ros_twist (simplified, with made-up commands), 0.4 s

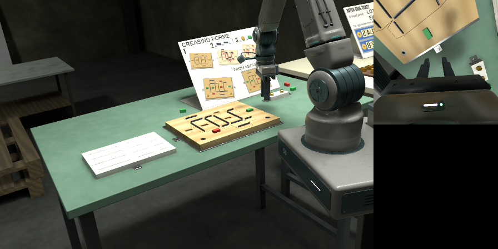R 112 -390 72, 1 1 -100, -10 -100 -1, 32. Base. Camera 554 857 517, -10 -92 -38, -98 15 -10

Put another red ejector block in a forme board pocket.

twist: {linear: {x: -0.191, y: -0.128, z: -0.002}, angular: {x: 0.01, y: -0.02, z: -0.38}}
gripper: {position: 0.032}
cmd_vel: {linear: {x: 0.000, y: 0.000}, angular: {z: 0.000}}
